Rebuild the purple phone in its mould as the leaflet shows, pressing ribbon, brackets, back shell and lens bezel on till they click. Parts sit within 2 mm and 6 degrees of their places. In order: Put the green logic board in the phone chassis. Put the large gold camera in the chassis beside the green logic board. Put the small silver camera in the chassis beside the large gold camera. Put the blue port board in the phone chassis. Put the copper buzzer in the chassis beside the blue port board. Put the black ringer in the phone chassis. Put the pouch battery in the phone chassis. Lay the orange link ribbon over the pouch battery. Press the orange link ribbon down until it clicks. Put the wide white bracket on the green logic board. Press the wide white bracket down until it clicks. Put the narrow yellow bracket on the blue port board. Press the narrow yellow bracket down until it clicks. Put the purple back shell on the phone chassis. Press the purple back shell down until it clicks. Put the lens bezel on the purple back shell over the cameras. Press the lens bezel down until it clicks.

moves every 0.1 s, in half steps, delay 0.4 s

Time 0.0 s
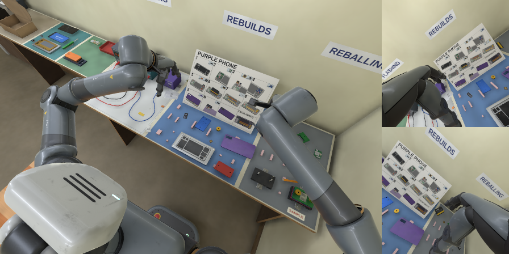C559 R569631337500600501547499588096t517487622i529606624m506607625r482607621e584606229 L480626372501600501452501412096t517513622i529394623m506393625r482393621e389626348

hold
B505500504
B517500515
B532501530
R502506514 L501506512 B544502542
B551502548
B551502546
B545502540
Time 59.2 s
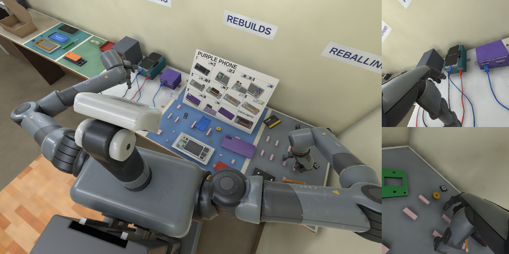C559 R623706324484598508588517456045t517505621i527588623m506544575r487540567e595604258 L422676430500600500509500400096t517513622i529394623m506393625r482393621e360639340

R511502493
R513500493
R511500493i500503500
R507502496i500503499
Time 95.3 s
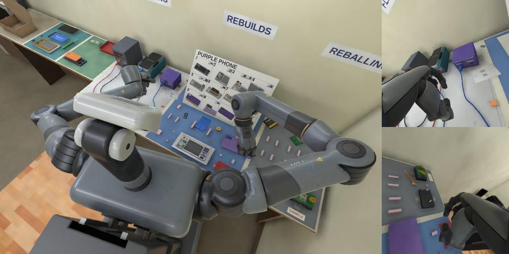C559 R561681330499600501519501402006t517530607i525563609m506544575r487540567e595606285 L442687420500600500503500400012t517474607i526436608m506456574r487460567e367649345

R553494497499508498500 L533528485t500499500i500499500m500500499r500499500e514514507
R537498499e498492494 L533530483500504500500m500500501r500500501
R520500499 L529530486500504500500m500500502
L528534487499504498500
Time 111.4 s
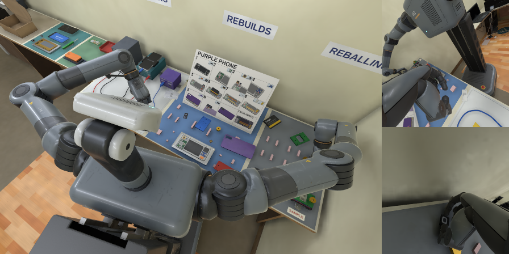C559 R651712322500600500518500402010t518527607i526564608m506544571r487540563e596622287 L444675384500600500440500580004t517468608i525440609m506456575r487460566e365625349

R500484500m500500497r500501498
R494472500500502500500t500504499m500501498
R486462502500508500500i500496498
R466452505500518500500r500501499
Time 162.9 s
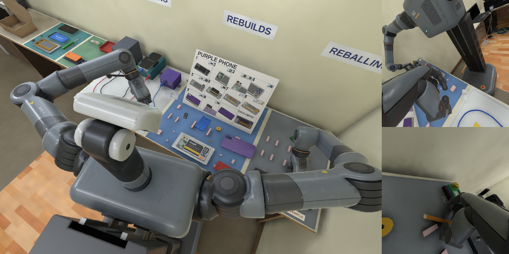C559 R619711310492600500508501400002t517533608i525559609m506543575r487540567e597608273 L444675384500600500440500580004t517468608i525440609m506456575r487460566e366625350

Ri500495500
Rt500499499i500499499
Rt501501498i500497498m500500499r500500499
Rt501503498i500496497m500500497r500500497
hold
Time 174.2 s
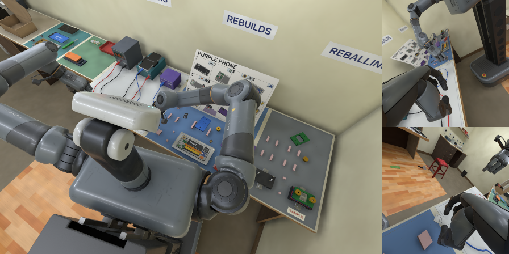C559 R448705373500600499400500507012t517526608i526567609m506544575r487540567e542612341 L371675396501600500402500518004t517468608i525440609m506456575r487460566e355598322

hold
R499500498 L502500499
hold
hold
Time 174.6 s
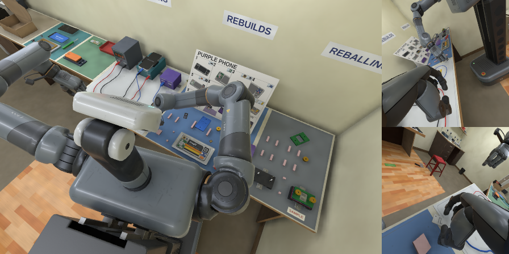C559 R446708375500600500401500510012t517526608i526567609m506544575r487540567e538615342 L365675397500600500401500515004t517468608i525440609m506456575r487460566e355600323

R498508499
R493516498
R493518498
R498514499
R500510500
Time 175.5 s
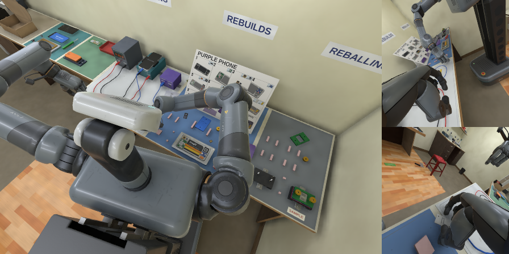C559 R444712374500600500400500510012t517526608i526567609m506544575r487540567e537618343 L365675397500600500401500516004t517468608i525440609m506456575r487460566e355600323

Rt500505500i500496500
hold
Ri500496500
Rt500498500i500500501
Rt500499499i500498499m500500499r500500499
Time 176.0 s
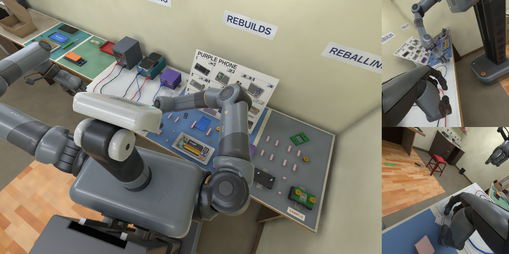C559 R444712374500600500400500510011t517527607i526566608m506544575r487540567e537618343 L365675397500600500401500516004t517468608i525440609m506456575r487460566e355600323

Rt501501499i500497499m500500497r500500497
Ri500496499
Rm500500497r500500497
Rt500503499m500500497r500500497
Rm500500497r500500497
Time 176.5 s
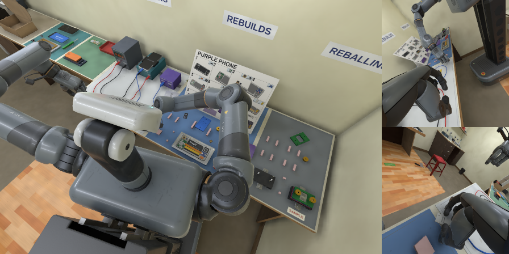C559 R444712374500600500400500510008t517529607i525563608m506544575r487540567e537618343 L365675397500600500401500516004t517468608i525440609m506456575r487460566e355600323

Rm500500497r500500497
Rm500500497r500500497
hold
Rm500500497r500501498
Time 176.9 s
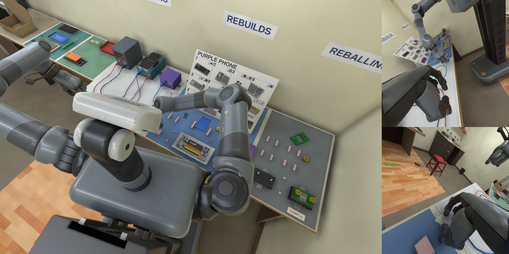C559 R444712374500600500400500510008t517529607i525563608m506544571r487540563e537618343 L365675397500600500401500516004t517468608i525440609m506456575r487460566e355600323

hold
hold
R502494499r500501499
R504486499500498500500
R505474497500492500500
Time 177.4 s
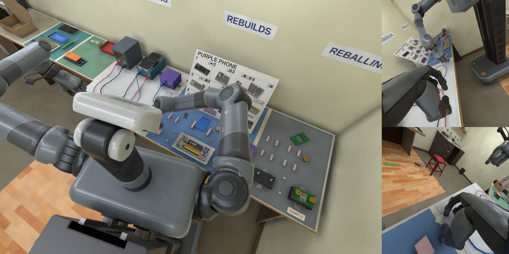C559 R444712374500600500401500510008t517529607i525563608m506544566r487541559e537618343 L365675397500600500401500516004t517468608i525440609m506456575r487460566e355600323

R509466494500484500500
R518464489501470502500
R529466484500454500500
R538472480498440501500
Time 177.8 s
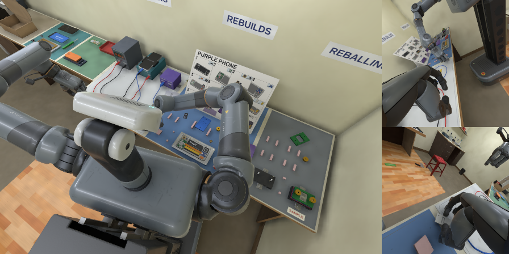C559 R445710374500600500400500509008t517529607i525563609m506544565r487542558e537617343 L365675397500600500401500516004t517468608i525440609m506456575r487460566e355600323

R541478477498432501500
R541484477498430501500
R541486477500428500500
R543490476499428498500
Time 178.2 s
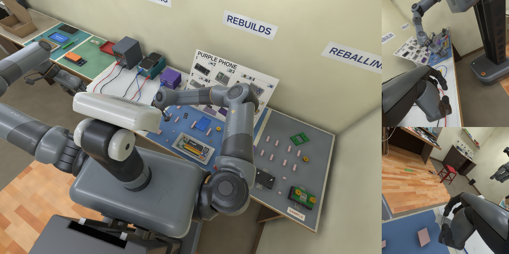C559 R449702371500600501402500482008t517529607i525563609m506544565r487542558e542616342 L365675397500600500401500516004t517468608i525440609m506456575r487460566e355600323

R543492476498428499500
R541494477498428499500
R541498477499430498500e476484504
R543500476499430498500
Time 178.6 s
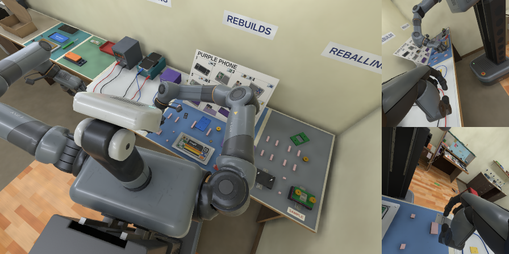C559 R459699366499600501424500434008t517529607i525563609m506544565r487542558e544619341 L365675397500600500401500516004t517468608i525440609m506456575r487460566e355600323

R543500476500428500500
R543502476500428500500
R543506474499430498500
R543508474499430498500
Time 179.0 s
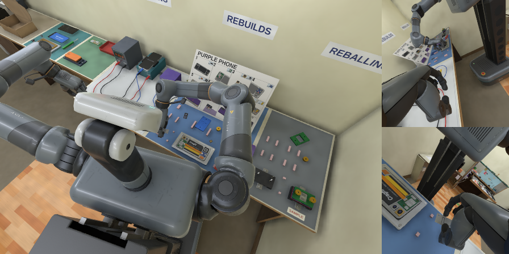C559 R468698361500600500468500405008t517529607i525563609m506544565r487542558e540618342 L365676397500600500401500516004t517468608i525440609m506456575r487460566e355600323

R543510476499428498500
R543514476499428498500
R541518477499432498500
R534520481499446498500
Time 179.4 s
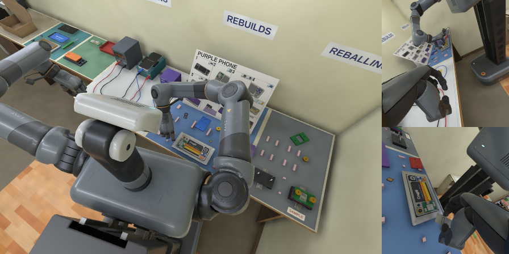C559 R477699356499600500521500402008t517529607i525563609m506544565r487542558e537614342 L365675397500600500401500516004t517468608i525440609m506456575r487460566e355601323

R524520488500462500500
R514518492500478500500
R507514496500490500500
R501508498
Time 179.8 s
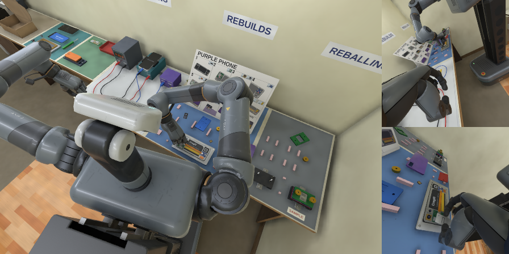C559 R487702351500600500567500426008t517529607i525563609m506544565r487542558e536610342 L365675397500600500401500516004t517468608i525440609m506456575r487460566e355601323

hold
R500500500
hold
hold
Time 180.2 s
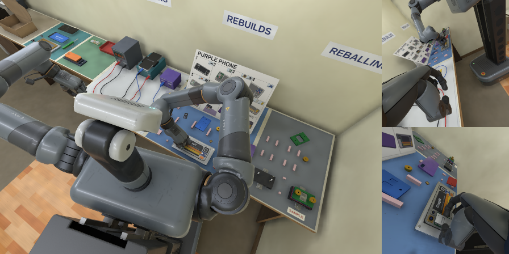C559 R489706350500600500577500436008t517529607i525563609m506544565r487542558e536610342 L365675397500600500401500516004t517468608i525440609m506456575r487460566e355601323

R498504499
R497508497i500496498
R497510497
R499508496
R499506498
hold
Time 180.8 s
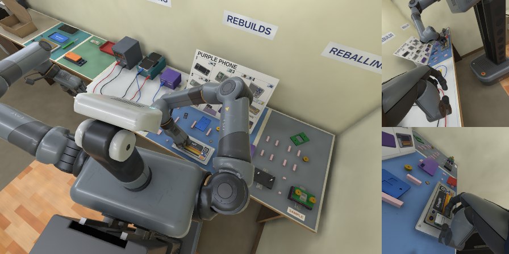C559 R489706350500600500577500436008t517529607i525563609m506544565r487542558e536611342 L365675397500600500401500516004t517468608i525440609m506456575r487460566e355601323

hold
hold
hold
hold
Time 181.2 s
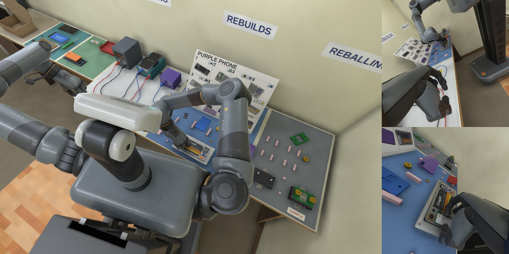C559 R489708349500600500577500436008t517529607i525562608m506544565r487542558e535612343 L365675397500600500401500516004t517468608i525440609m506456575r487460566e355601323

hold
Rt501502500i500498500
R500500500t500501500i500499500
Rt500499500i500501500
R500498500t500498500i500502500
R500496500t500497500i500503500
R500494500t500498500m500500501r500500501
Ri500502500m500500505r500499505
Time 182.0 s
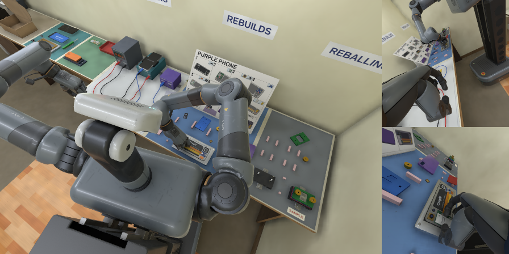C559 R489708349500600500577500436008t517529608i525562608m506544565r487542558e535612343 L365675397500600500401500516004t517468608i525440609m506456575r487460566e355601323

Rm500500506r500498506
Rm500500506r500499506
Rm500500505r500500504
Rt500502500i500498500m500500504r500500503
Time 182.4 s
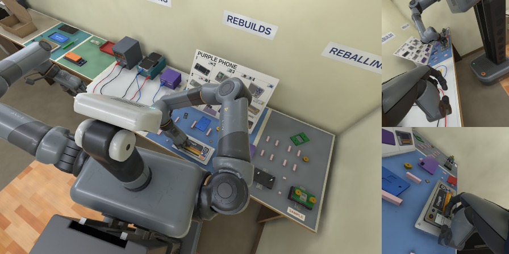C559 R488707349500600500577500436012t517526607i526565608m506544566r487542558e535611342 L365675397500600500401500516004t517468608i525440609m506456575r487460566e355601323

R499496498t500505500i499496500r500500502
R499494498
Ri499496500
Rt500502500i499496500
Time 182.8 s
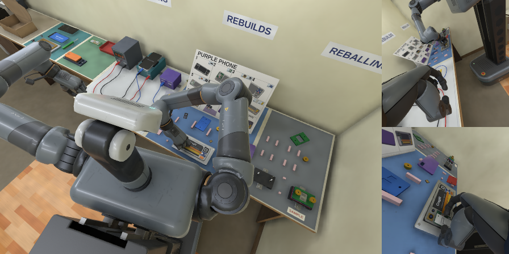C559 R488707349500600500577500436012t517526607i526566608m506544573r487540565e535611342 L365675397500600500401500516004t517468608i525440609m506456575r487460566e355601323

Ri499496500
Rt500501500i499496500
Rt500503500i499496500
R501500498t500504500i500495500
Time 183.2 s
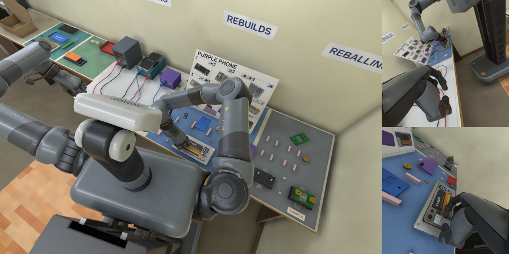C559 R488706349500600500577500436006t517531607i525562608m506544575r487540566e535611342 L365675397500600500401500516004t517468608i525440609m506456575r487460566e355601323

Rt500504500i500495500
R500504500t500504500i499495500
R500508500t500504500e494502502
R500512500t500504500e492504502
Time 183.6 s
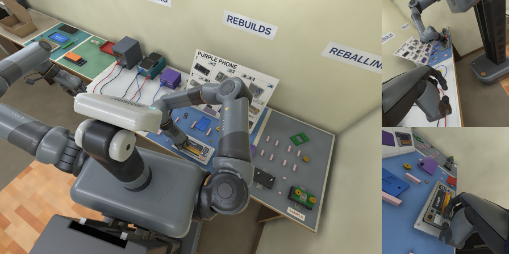C559 R488706349500600500577500436001t517532608i525557609m506544575r487540566e535611342 L365675397500600500401500516004t517468608i525440609m506456575r487460566e355601323

R500514500t500504500e492506502
R501516498t500504500
R501520498
R501524498
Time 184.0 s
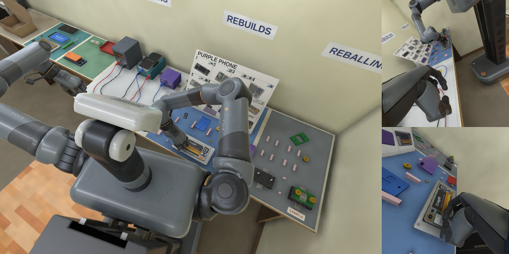C559 R488707349500600500577500436000t517537608i524551609m506544575r487540566e535611343 L365675397500600500401500516004t517468608i525440609m506456575r487460566e355600323

R501526498
R503526497
Rt500497501i500501501
Rt501499500i500499500m500500498r500500499
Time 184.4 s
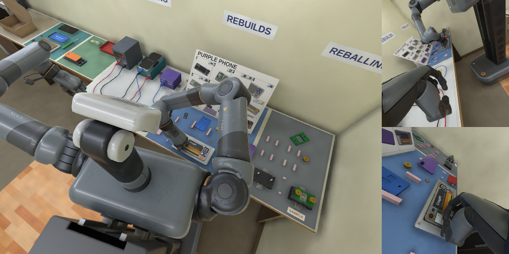C559 R488708349500600501577501436000t517540606i524551608m506544575r487540566e534611343 L365675397500600500401500516004t517468608i525440609m506456575r487460566e355600323

Rm500500497r500500497
Ri500500502
R502518499t501501502m500500498 L503500503t500502500i500497500
R500498500t500498503i500504503 L513504503t500508500i501492500
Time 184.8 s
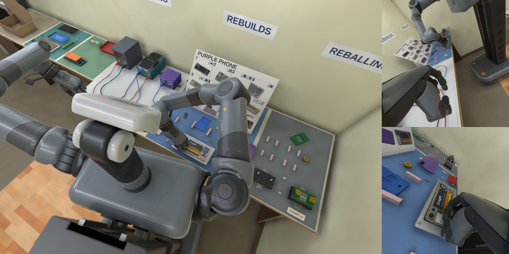C559 R488708349500600501577501436000t517540606i524551607m506544575r487540566e534611343 L365675397500600500401500516004t517468608i525440609m506456575r487460566e355600323

R504476499t500493503i501510503m500500502r500500502 L528508503t500513501i501487500
R521458494498510499500t500490502i501513502m500500503r500500503 L548512502
R545448488498522499500 L568516499502502499500t500507500
R568452484498532501500 L586522498502506499500t500502499
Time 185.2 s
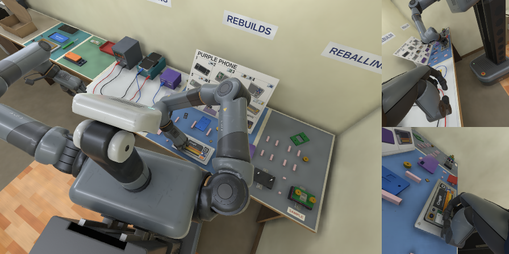C559 R488709349500600501577501436000t517538605i524550606m506544572r487540564e534611343 L365675397500600500401500516004t517468608i525439609m506456575r487460566e355600323

R586456482500540500500i500502500 L597528500500508500500
R596462479500544500500 L602532502500508500500
R598464479498544501500 L602534502500510500500
R598466479498542501500 L601534500502512499500
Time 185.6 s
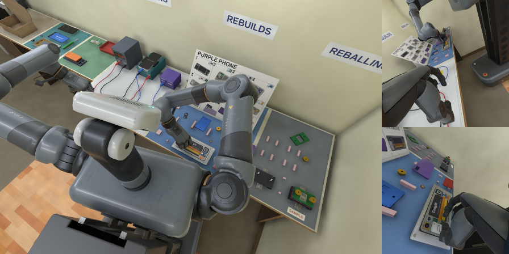C559 R493701348500600500572500430007t517530608i525562609m506544574r487540566e541606341 L375678397500600500401500516023t517481609i526427609m506456575r487460566e355600323

R596468479499542498500e582474425 L599536499502512499500e505542534
R596472479499540498500e572476419 L597538498499510498500
R598474479498540501500e567484414 L595542500499510498500
R598476479498540501500 L593550501502512499500
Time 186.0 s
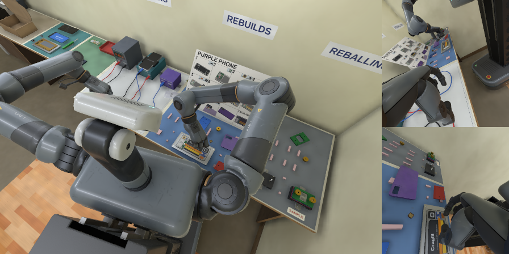C559 R513692344500600500546500411009t517529608i526564609m506544575r487540566e563599330 L397685397499600499403500523023t517481608i526426609m506456575r487460566e355606327

R598476481499538498500 L589552502502512499500
R600478478499534498500 L566550499500508500500
R600478478498532499500 L543544499502506499500
R600480478498532499500 L522534498
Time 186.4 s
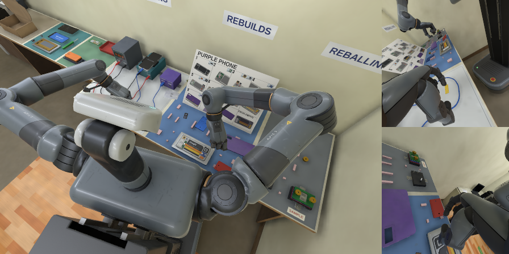C559 R535686339499600500517500401009t517529608i526564609m506544575r487540566e580595311 L418694397500600499405500531023t517481608i526426609m506456575r487460566e356617336

R600482478499530498500 L508524500
R600486478499526498500 L500512500500500500500
R598488481499522498500 L499504498
R585492484500514500500e504502466
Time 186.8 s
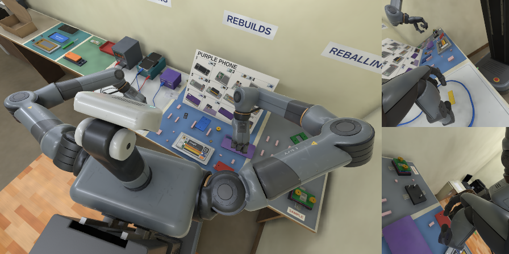C559 R557681335499600500490500400009t517529608i526564609m506544575r487540566e590595291 L433704398500600500407500538023t517481608i526426609m506456575r487460566e361629344

R567496487500508500500
R545498490499504498500
R530500494
R514500498
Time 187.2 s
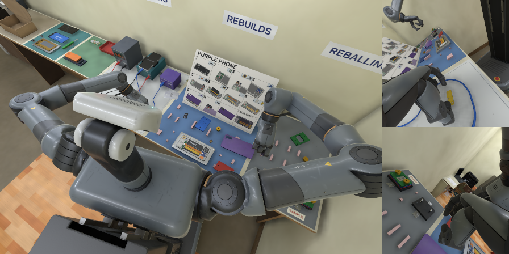C559 R579677330500600500470500405009t517529608i526564609m506544575r487540566e594597277 L434707397500600500408500538023t517481608i526426609m506456575r487460566e362631344

hold
hold
L499510502
L497518505
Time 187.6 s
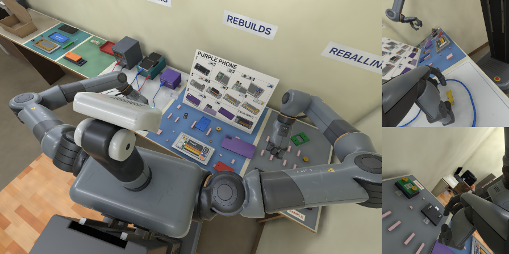C559 R590676328500600500466499406009t517528608i526564609m506544575r487540566e594597273 L434708397500600500408500538023t517481608i526426609m506456575r487460566e362631344

L497520505
L499516504
L501512502
hold
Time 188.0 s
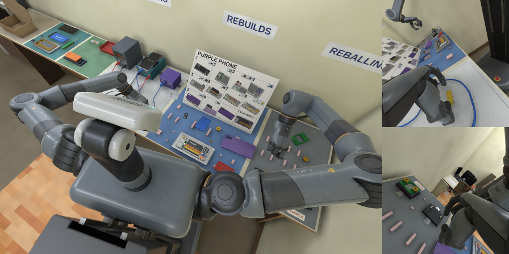C559 R590676327500600499466500406009t517528608i526564609m506544575r487540566e594597273 L434708398500600500408500538023t517481608i526426609m506456575r487460566e362632344

L500504500
R500500500
hold
hold
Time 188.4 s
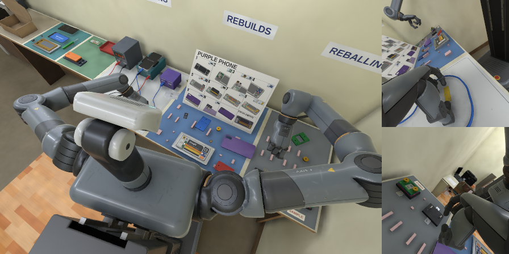C559 R590676328500600499466500406009t517528608i526564609m506544575r487540566e594597273 L434712399500600500408500538023t517481608i526426609m506456575r487460566e363634345

Lt500495500i499505500
L500502500
hold
Li499504500
Lt500502500i500501500
Lt501499499i500503499m500500498r500499499
Li500503499m500500497r500500497
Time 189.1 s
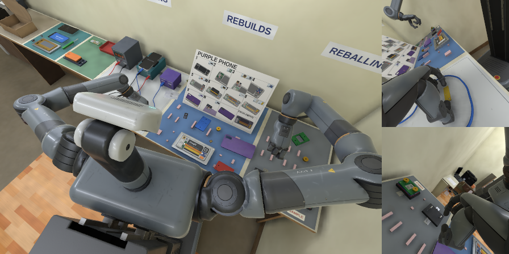C559 R590676327500600500466500406009t517528608i526564609m506544575r487540566e594597273 L434712399500600500408500538019t517478607i526429609m506456575r487460566e363634345

Lt501497499i500504499
Lm500500497r500500497
Lm500500497r500500497
Lt500497499m500500497r500500497
Lm500500497r500500497
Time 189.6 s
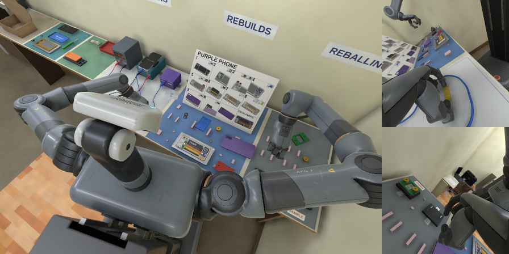C559 R590676327500600499466500406009t517528608i526564609m506544575r487540566e594597273 L434712399500600500408500538018t517478607i526431609m506456572r487460564e363634345

L499500498
L500494500m500500497r500499498
L502484499
L509474494500504500500
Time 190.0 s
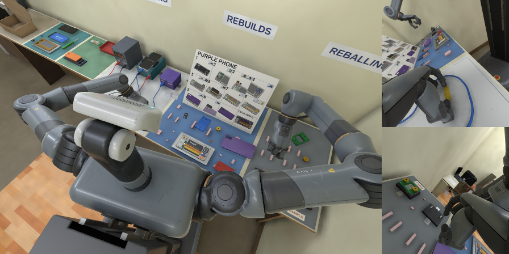C559 R590676327500600500466500406009t517528608i526564609m506544575r487540566e594597273 L434712399500600500408500538018t517478607i526431609m506456569r487460561e363634345

L517468485500508500500
L533466475500518500500
L550468462500526500500
L567472449500536500500e521504525
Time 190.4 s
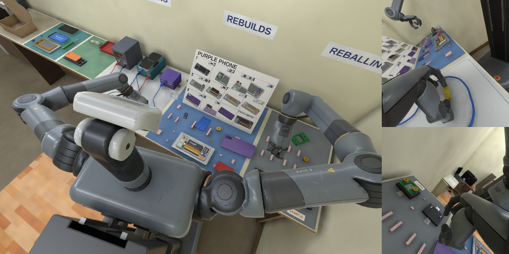C559 R590676327500600499466499406009t517528608i526564609m506544575r487540566e594597273 L434710398500600500408500538018t517477607i526430609m506456566r487459559e362633345

L579476440500540500500e529512532
L585482437498542501500e539524537
L582486435498544501500e548530541
L582490435499544498500e554530542
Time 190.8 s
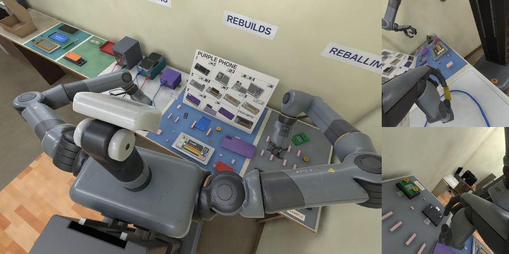C559 R590676327500600499466500406009t517528608i526564609m506544575r487540566e594597273 L443703392500600500415500552018t517477607i526430609m506456566r487459559e363632346

L585492437499544498500e563528544
L585494437499544498500
L582496435500542500500
L582498435500542500500
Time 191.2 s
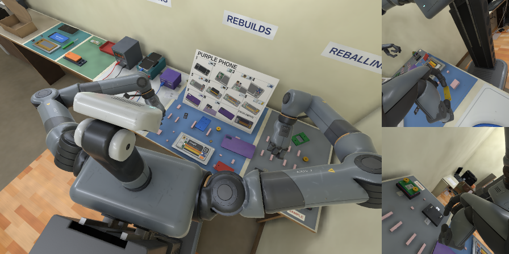C559 R590676327500600499466500406009t517528608i526564609m506544575r487540566e594597273 L461699378500600500436500577018t517477607i526430609m506456566r487459559e372636354

L585500437500544500500
L584502435500544500500
L584504435499542498500e609512521
L584508435499542498500
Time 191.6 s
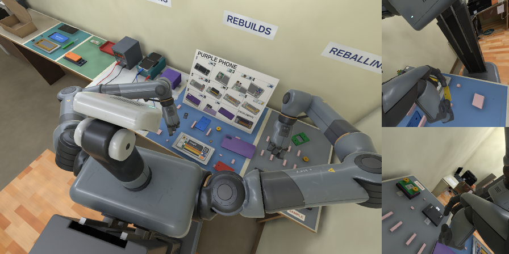C559 R590676327500600499466500406009t517528608i526564609m506544575r487540566e594597273 L479698364500600500464500593018t517477607i526430609m506456566r487459559e387643363

L583510437499544498500
L583514437499544498500
L579518438502540499500
L564522450502532499500
